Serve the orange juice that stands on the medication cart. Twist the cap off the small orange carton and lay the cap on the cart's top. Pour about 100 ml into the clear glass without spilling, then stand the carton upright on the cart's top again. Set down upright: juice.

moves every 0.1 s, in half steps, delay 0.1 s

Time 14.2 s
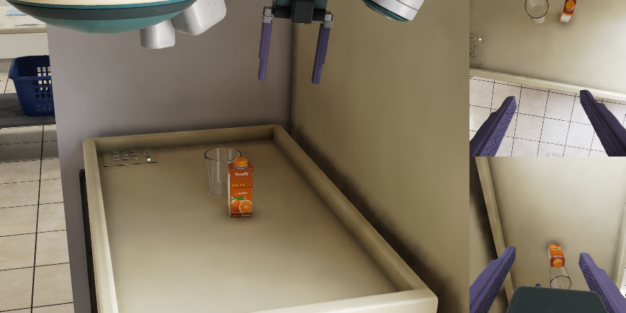C521 R520578526491599508401491490080e550531472 L442559557514599506548498413080e381511542

hold
R500504500 L500504500
R500512500e500512500 L500512500e500512500
R500522500e500524500 L500522500e500524500
R499534499e500536500 L500534500e500536500
R500544500e500542500 L500544500e500542500
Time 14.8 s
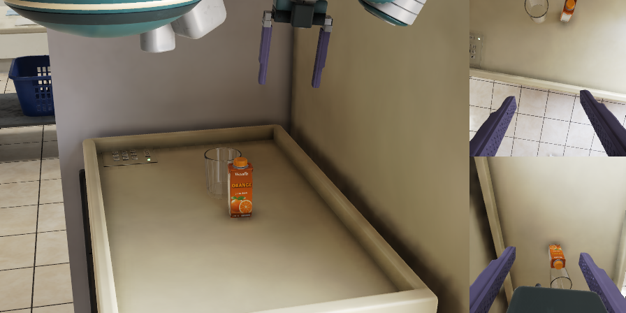C521 R520580526491599508401491490080e550533472 L442561557514599506548498413080e381513542

R500556500e499550499 L500554500e499548499
R500554500e499548499 L500554500e499546499
R500548500e500544500 L500548500e499544499
R500544500e500544500 L500544500e500544500
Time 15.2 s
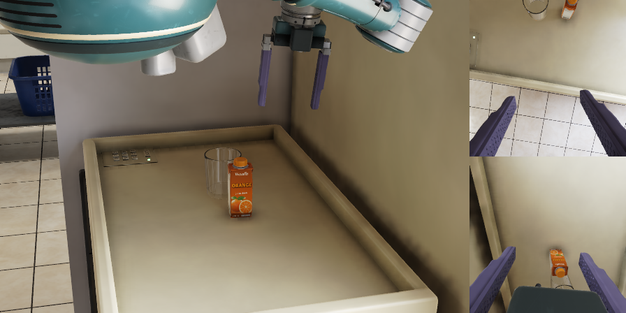C521 R520590526490599508401491490080e550542472 L442571557513599506548498413080e381522542

R500544500e500544500 L500544500e500544500
R500542500e500542500 L500542500e500542500
R500540500e500542500 L500540500e500542500
R500540500e500542500 L500542500e500542500
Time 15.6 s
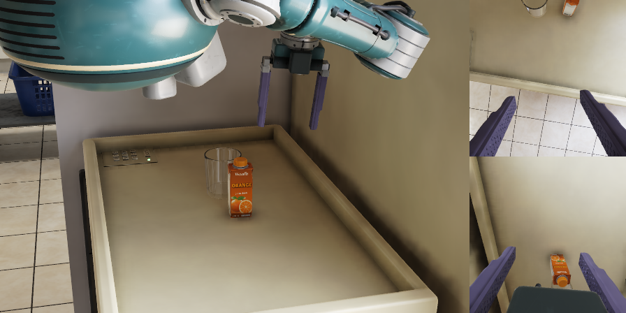C521 R520599526491599508401491490080e550551472 L442580557514599506548498413080e381531542

R500542500e500542500 L500542500e500542500
R500542500e500542500 L500542500e500542500
R500542500e500542500 L500542500e500542500
R500540500e500542500 L500540500e500542500
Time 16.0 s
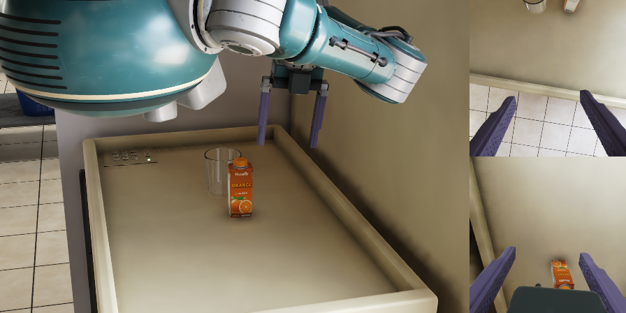C521 R520608526491599508401491490080e550560472 L442588557514599506548498413080e381539542

R500540500e500542500 L500540500e500542500
R500542500e500542500 L500542500e500542500
R500544500e500542500 L500544500e500542500
R500542500e500542500 L500542500e500542500
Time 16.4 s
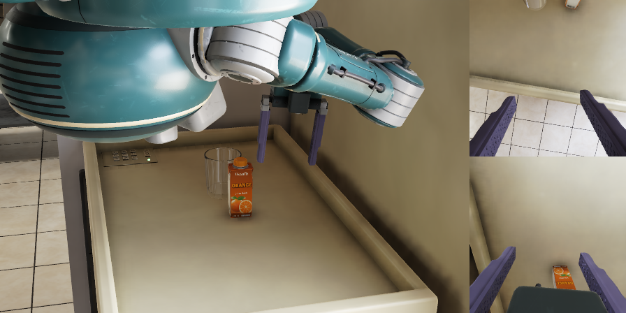C521 R520616526490599508401491490080e550568472 L442597557514599506548498413080e381548542

R500542500e500542500 L500542500e500542500
R500540500e501540501 L500540500e500542500
R500536500e501540501 L500536500e500542500
R500526500e500536503 L500526500e501538501
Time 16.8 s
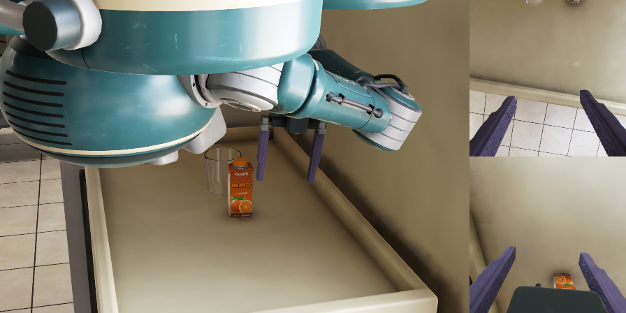C521 R520624526491599508401491490080e550576472 L442605557514599506548498413080e381556542

R499516501e500522503 L500516500e501524501
hold
hold
hold
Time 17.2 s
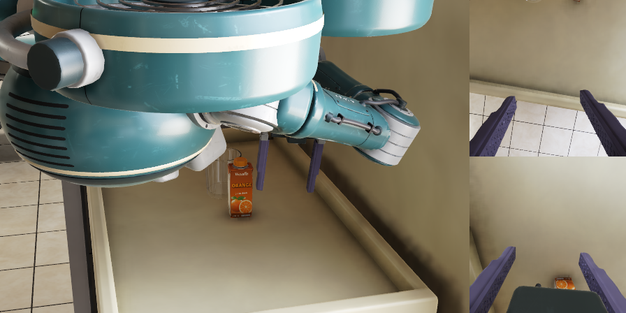C521 R520628526490599508401491490080e550581472 L442609557514599506548498413080e381561542

E504493
E516471
E533441
E546417
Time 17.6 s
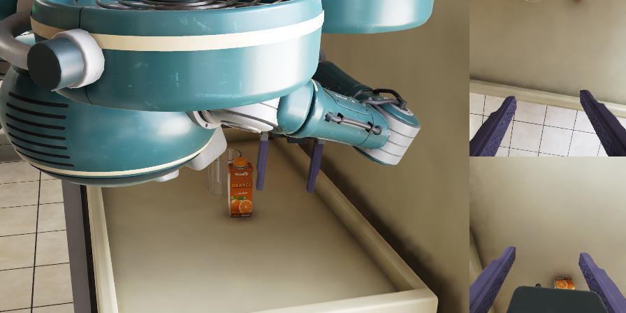C521 R520628526491599508401491490080e550581472 L442609557514599506548498413080e381561542

E549413
E538431
hold
hold
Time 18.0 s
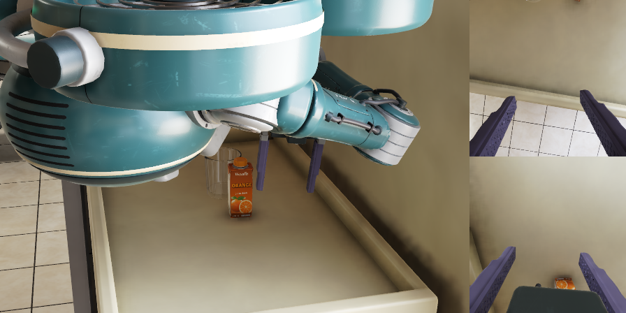C521 R520628526491599508401491490080e550581472 L442609557514599506548498413080e381561542

hold
hold
hold
hold
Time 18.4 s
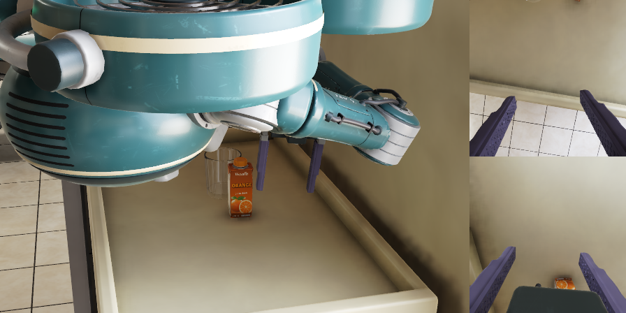C521 R520628526491599508401491490080e550581472 L442609557514599506548498413080e381561542

hold
L516514506500500493500
R500500500500502500500 L534528511500498483500
R502500499498514501500 L555546516504498473500
R500500500497532502500 L566554518506500467500
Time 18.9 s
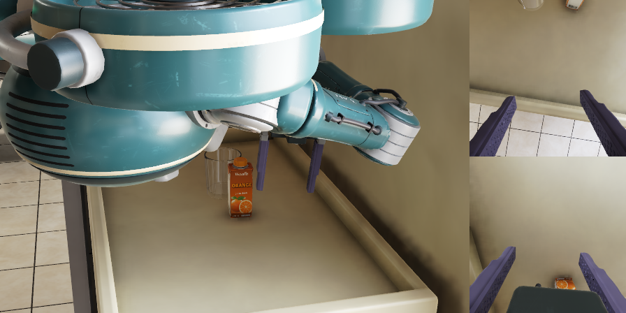C521 R520628526491599508401491491080e550581472 L446613558520598506549495413080e381562542

R500500500495552503500 L574560520508502463500
R500502500495568506500 L573560518512504460500
R500502500493576507500 L569556516515508461500
R500500500493576507500 L566552511516510463500
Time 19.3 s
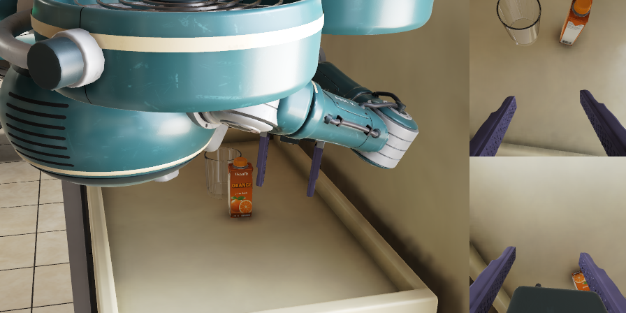C521 R520628526490599508405488529080e549582472 L460625562544589511545489412080e381567541

R500500500492576506500e503496501 L562544509517512464500
R500500500492576506500 L558538504518512466500
R500500500492578506500 L553532500518514466500
R500500500493578507500 L551526497518514466500
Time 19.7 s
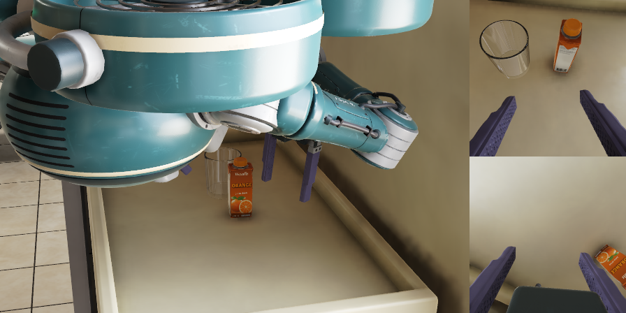C521 R520628526490599508434488574080e549582472 L473633563564575516535489407080e382574540

R500500500495578506500e503496498 L547522494519516468500
R500500500492578506500 L546516490519516468500
R500500500492578506500 L541512489517516469500
R500500500493576507500 L535510488514514471500
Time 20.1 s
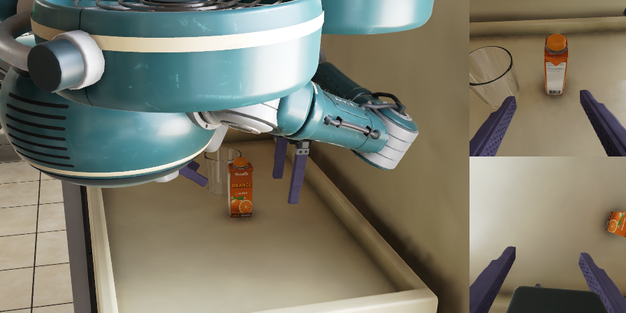C521 R520628526490599508482490598080e549582472 L482637562581557516523495403080e384580539

R500500500495562506500 L528506491513512477500
R500500500495544503500 L520504494510510483500
R500500500498524501500 L511502498
R500500500500510500500 L504500499
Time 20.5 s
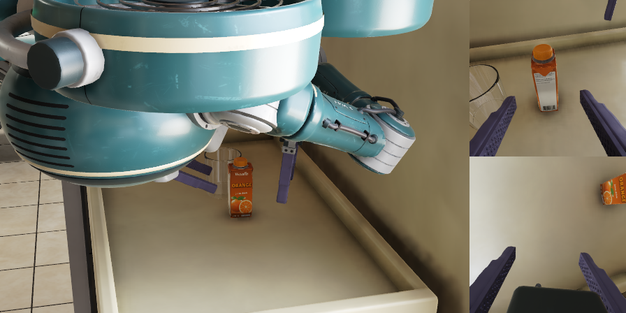C521 R520628526490599508521494598080e549584472 L487639560589543513514500401080e387584540

hold
hold
hold
L515512504499498498494
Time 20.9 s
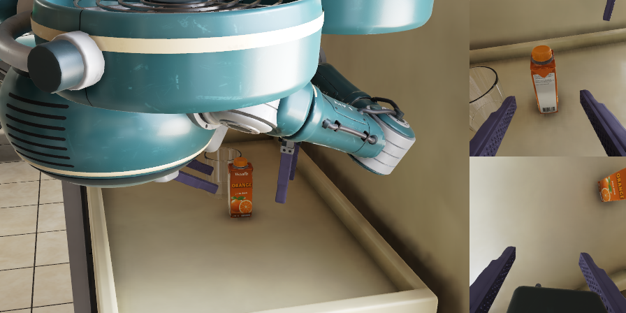C521 R520628526491599509523494597080e548584472 L487639560589543513514500401080e388584540

L532526507
L549536508500498500500
L554536512
L554530512501498502494
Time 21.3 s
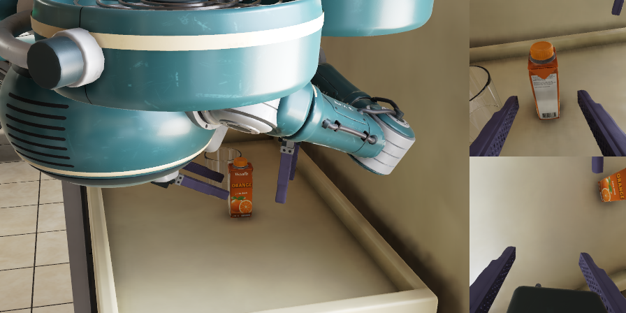C521 R520628526491599509523494597080e548584472 L494644561590542513515500401074e393588541

L550522512
L544516508500498500494
L537512508
L522506504500500500494
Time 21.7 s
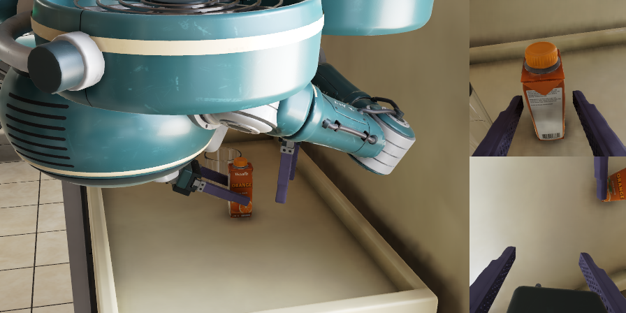C521 R520628526491599509523494597080e548584472 L504648563590542514516500401062e404593542

hold
hold
L500502500500500500494
hold
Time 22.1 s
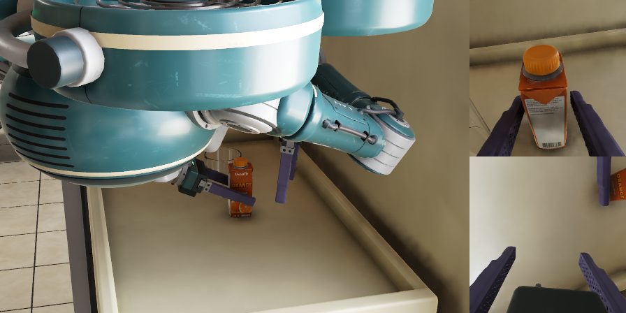C521 R520628526491599509523494597080e548584472 L506649564590542514516500401052e407593542

L500500500500500500494
hold
L500500500500500500494
L500500500
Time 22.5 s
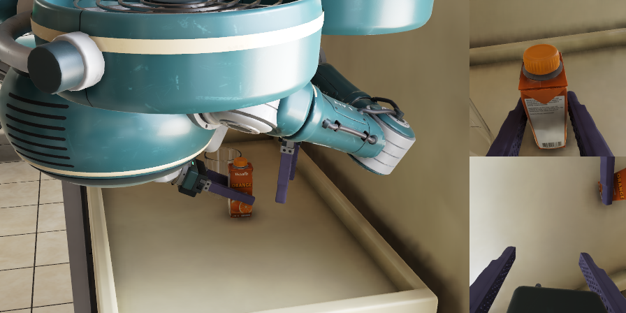C521 R520628526491599509523494597080e548584472 L506649564590542514516500401040e407593542

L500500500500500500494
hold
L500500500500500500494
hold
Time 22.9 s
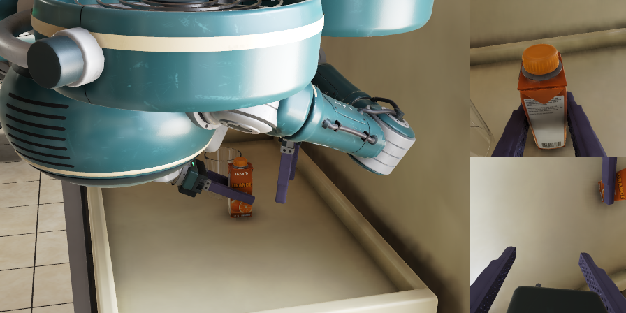C521 R520628526491599509523494597080e548584472 L506649564590542514516500401037e407593542

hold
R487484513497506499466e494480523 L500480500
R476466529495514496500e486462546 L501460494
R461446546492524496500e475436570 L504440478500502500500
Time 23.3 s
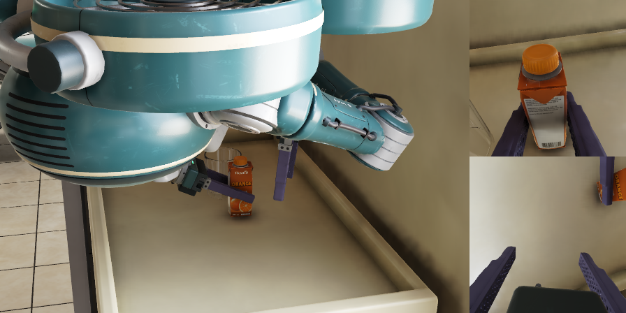C521 R519626527491599508525495597080e548583473 L506647563589542514516500401038e407593542

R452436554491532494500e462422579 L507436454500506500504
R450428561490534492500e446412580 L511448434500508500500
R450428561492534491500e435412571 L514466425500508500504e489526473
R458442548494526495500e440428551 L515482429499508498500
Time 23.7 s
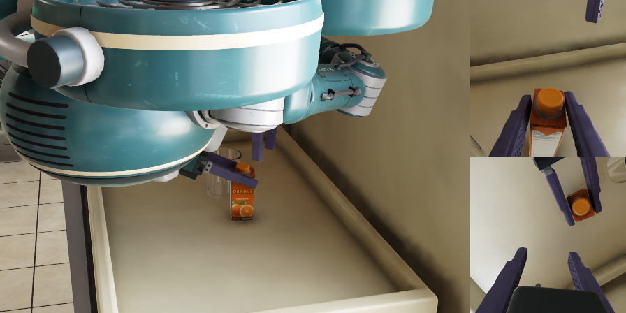C521 R510614538497600502545500589047e541569488 L508636554590543511512500401041e401596538

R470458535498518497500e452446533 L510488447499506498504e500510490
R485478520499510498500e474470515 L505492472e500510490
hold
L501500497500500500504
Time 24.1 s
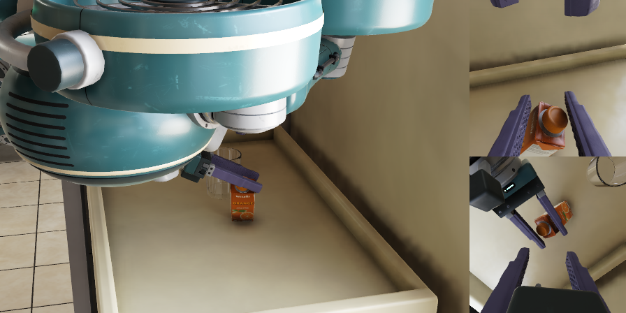C521 R504606544500600500555501583046e530557496 L509634545590542508509500400042e401599535

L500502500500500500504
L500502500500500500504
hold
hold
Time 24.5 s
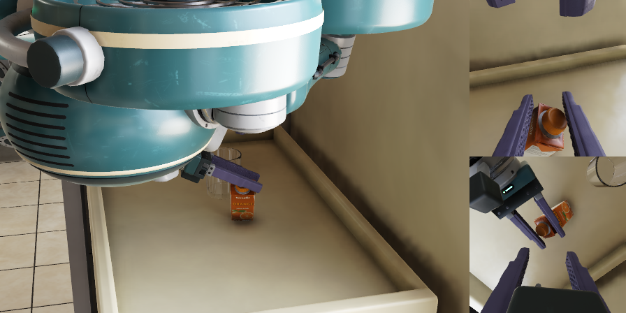C521 R504606544500600500555500584046e530557496 L509634545590542508509500400036e401600534

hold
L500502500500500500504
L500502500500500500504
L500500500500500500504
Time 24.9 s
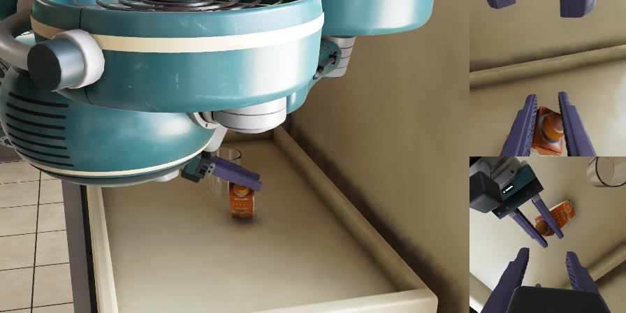C521 R504606544500600500555500584046e531557496 L509634545590542508509500400026e401600534

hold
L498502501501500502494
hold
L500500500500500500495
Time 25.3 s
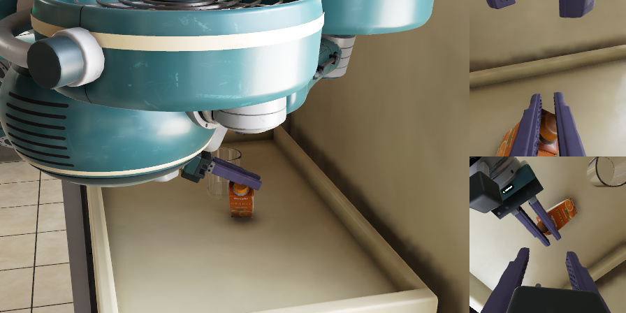C521 R504606544500600500555500584046e531557496 L509634545590542508509500400015e401600534

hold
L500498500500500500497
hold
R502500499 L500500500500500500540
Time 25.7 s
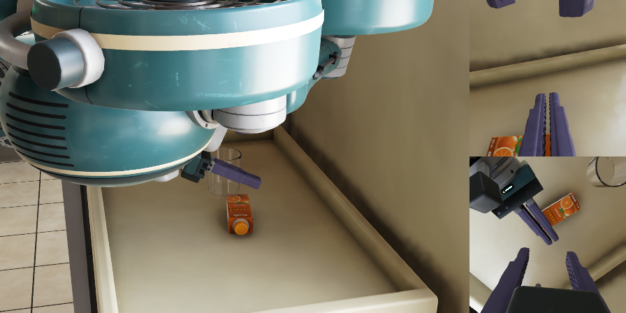C521 R504606544500600500555500584046e531557496 L509634545590543508509500400004e401600534

R509500489 L500502500503504505540
R522500475 L499504498510510510540
R538498460e551496468 L499506498516516516540
R550498449e562490456 L496508498519520521540
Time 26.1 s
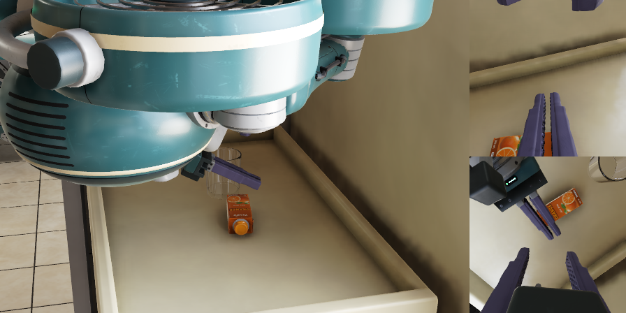C521 R507606541500600500555500584046e533557495 L509634545588546506504505400010e401598536

R556498440e564490449 L496508501519522524540
R558498436e563488440 L494510499520524525540
R561496434e558484436 L496510501521524524540
R563498433e553494432 L494510499522524526538
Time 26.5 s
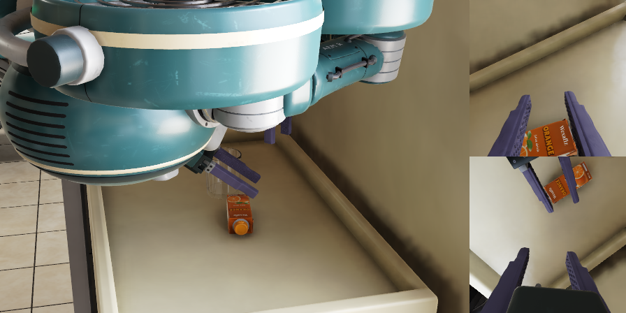C521 R518606529500600501555499584046e546555484 L508636545580560500487518402046e405591543

R558498436 L493508500521524527500
R551498443 L493508500521524527500
R542498455 L494510502521524524500
R532498466 L494510502521524524500
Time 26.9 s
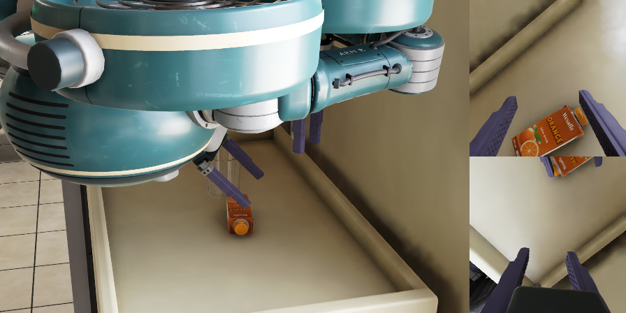C521 R529605517500600501555500584046e556555471 L507638545568573498468528410080e410586547

R518500480 L494508502521524524500
L494508502521522527500
L492508503521522527500
L493506505521524524500
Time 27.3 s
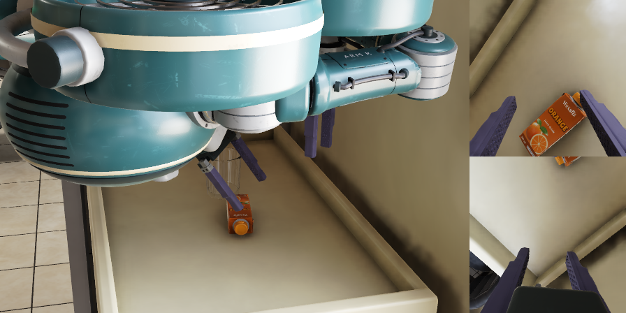C521 R533605514500600500555500584046e559555465 L506639545554584500448533421080e417582550

L493506505521524524500
L494506502521522524500
L492508503522522526500
L493506505522524526500
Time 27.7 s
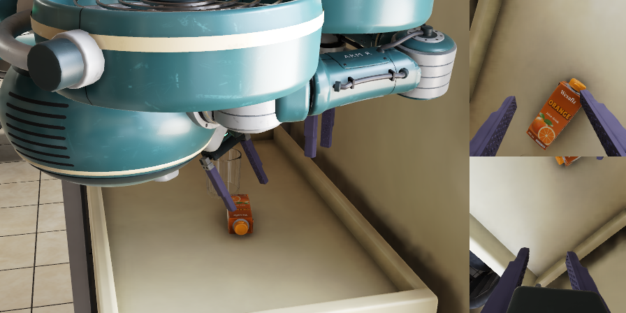C521 R533605514500600500555500584046e558555466 L504641546540592505431534436080e425578551

L493506505521524527500
L493506505520524525500
L493504505521522524500
L493504507521522524500
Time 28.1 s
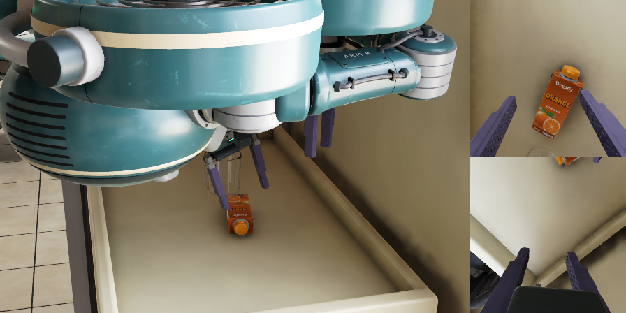C521 R533605514500600500555500584046e558555466 L503642547524596514416528454080e434575550

L495504506521524524500
L495504506522524526500
L493504505522524526500
L495502506521522524500
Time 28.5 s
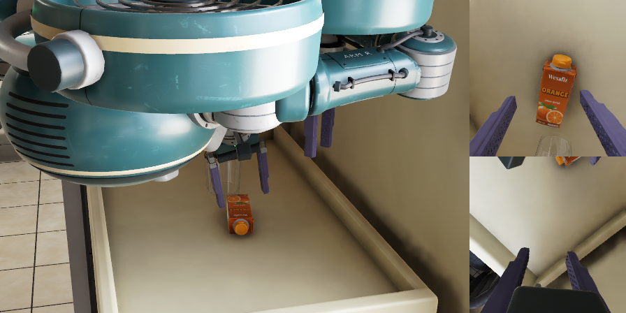C521 R533605514500600500555500584046e558555466 L502643548511596525406518472080e442573548

L493502507521522524500
L495502506520522523500
L496502505516518520500
L498500504513514515500
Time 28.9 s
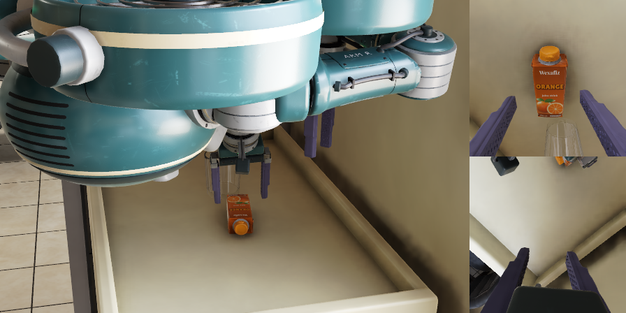C521 R533605514500600500555500584046e558555466 L501643549500592538401505489080e449571544

hold
hold
L500500500500500500500
hold
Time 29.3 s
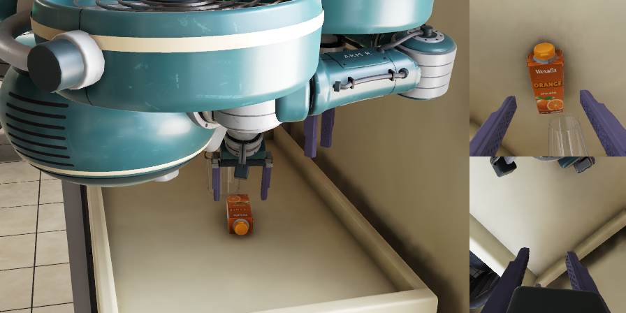C521 R533605514500600500555500584046e558555466 L500643550497591542400500493080e452571542

hold
L498520511500500500496
L497540521
L496554527500500500494
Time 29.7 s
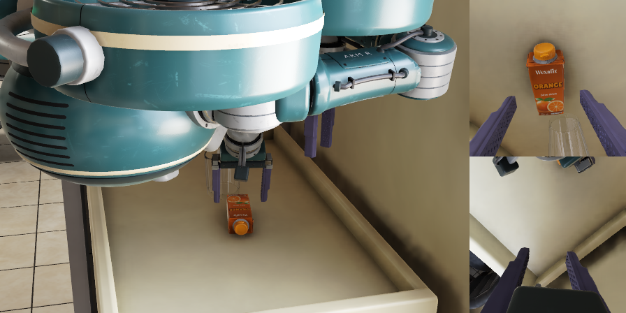C521 R533605514500600500555500584046e558555466 L500646551497591542400500493080e452571542

L499554527
L500548524500500500494
L498536518
L498520508
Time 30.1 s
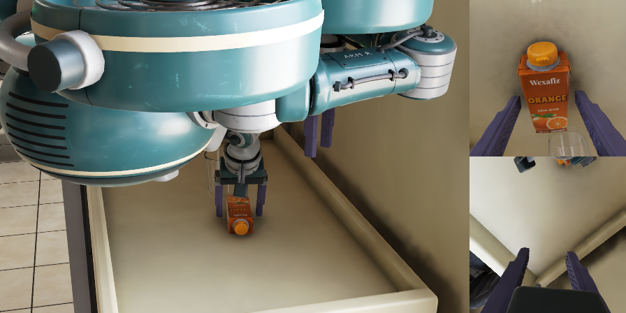C521 R533605514500600500555500584046e558555466 L500656556497591542400500493068e452577540

hold
hold
L500500500500500500494
hold
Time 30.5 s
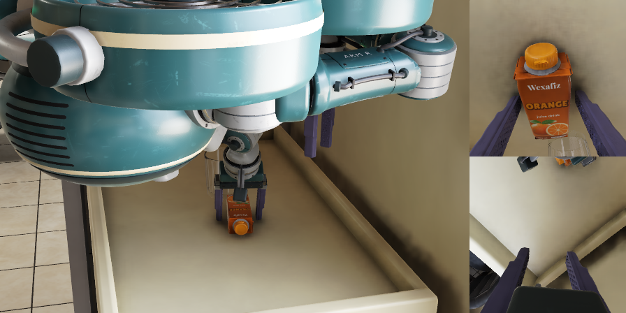C521 R533605514500600500555500584046e558555466 L500658557497591542400500493064e452578539

L500500500500500500494
hold
L500500500500500500494
hold
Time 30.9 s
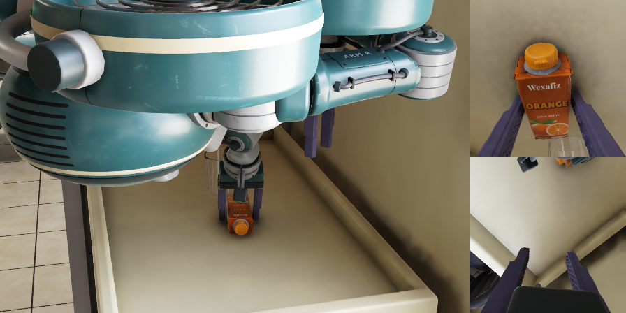C521 R533605514500600500555500584046e558555466 L500658557497591542400500493052e452578539

L500500500500500500494
hold
L500500500500500500494
hold
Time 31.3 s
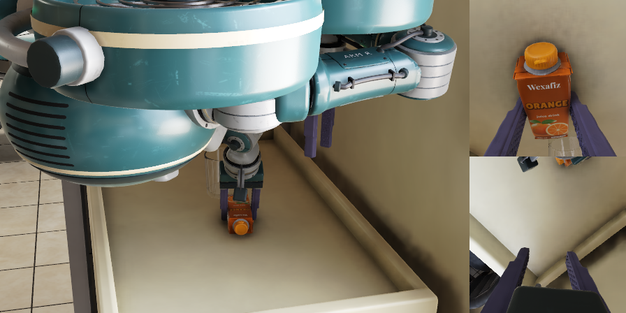C521 R533605514500600500555500584046e558555466 L500658557497591542400500493047e452578539

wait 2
L501478494497496495500
L502456489493492490500
L504442488487484485500
L504446488482480481500
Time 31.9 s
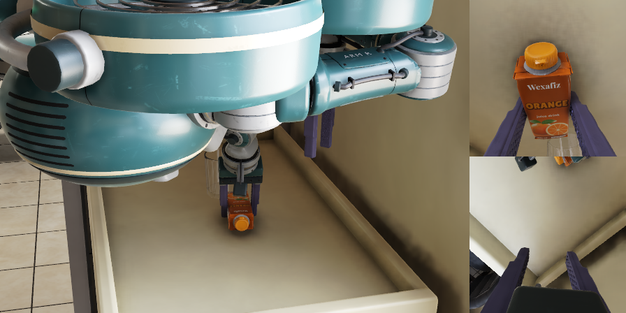C521 R533605514500600500555500584046e558555466 L500654556499592540400503491047e451576541

L504460488479478476500
L505476489479478476500
L505486489479476476500
L506488491478476474500
